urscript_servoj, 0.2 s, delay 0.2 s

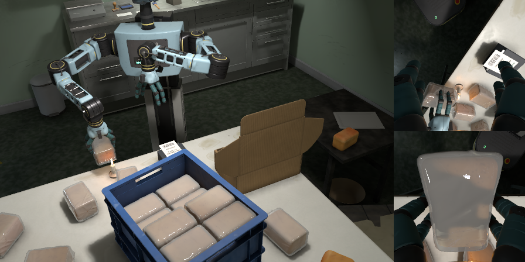R joints 83 34 -94 83 88 -91 -69, 495 -175 110, -16 -9 -98, -48 88 0, 74, tips 18 -43 131, 19 47 131, -19 47 131, -19 -46 131. L joints 87 28 -75 128 90 -101 -22, 323 31 253, 9 -5 -99, 51 86 0, 112, tips 18 66 131, 19 -66 131, -19 -66 131, -19 66 131. Torso joints 723. Base. Camera 1752 414 1064, -82 -10 -57, -9 99 -6
servoj([1.4431, 0.5893, -1.6459, 1.4451, 1.5427, -1.5818, -1.2099]) # right
rq_move(87) # right
set_thumb([0.018, -0.043, 0.131]) # right
set_index([0.019, 0.047, 0.131]) # right
set_middle([-0.019, 0.047, 0.131]) # right
set_ring([-0.019, -0.046, 0.131]) # right
servoj([1.5156, 0.4821, -1.3086, 2.2286, 1.5781, -1.7550, -0.3787]) # left
rq_move(0) # left
set_thumb([0.018, 0.066, 0.131]) # left
set_index([0.019, -0.066, 0.131]) # left
set_middle([-0.019, -0.066, 0.131]) # left
set_ring([-0.019, 0.066, 0.131]) # left
set_torso([0.723])
set_base([0.000, 0.000, 0.0000])

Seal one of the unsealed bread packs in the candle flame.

servoj([1.4396, 0.5763, -1.6429, 1.4673, 1.5421, -1.5836, -1.1747]) # right
rq_move(121) # right
set_thumb([0.019, -0.039, 0.131]) # right
set_index([0.019, 0.042, 0.131]) # right
set_middle([-0.019, 0.041, 0.132]) # right
set_ring([-0.019, -0.041, 0.131]) # right
set_middle([-0.019, -0.066, 0.132]) # left
set_base([0.000, 0.000, 0.0001])
